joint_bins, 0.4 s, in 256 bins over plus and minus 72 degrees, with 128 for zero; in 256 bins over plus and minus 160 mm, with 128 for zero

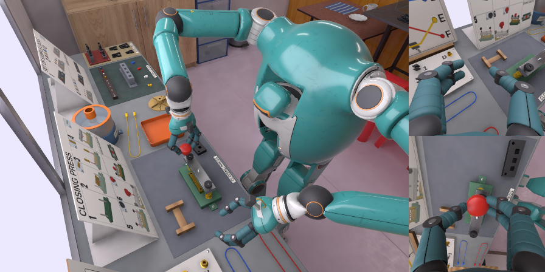R joints 100 45 -86 100 97 -78 -117, 437 -64 144, -1 0 -100, -98 -21 1, 32, tips 0 -25 145, 12 24 147, -12 24 147. L joints 40 89 -46 128 -129 25 -54, 476 236 160, 66 -47 -58, -58 -81 0, 45, tips 0 31 146, 12 -31 147, -12 -30 147. Torso joints 480. Base. Camera 672 495 809, -34 -61 -71, -87 49 -1

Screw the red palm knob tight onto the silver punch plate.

129 112 129 120 127 128 89 34 128 128 128 128 128 128 128 128 128 128 128 128 128 128 128 128 90 128 128 128 128 128 128 128 128 128 128 128 128 128
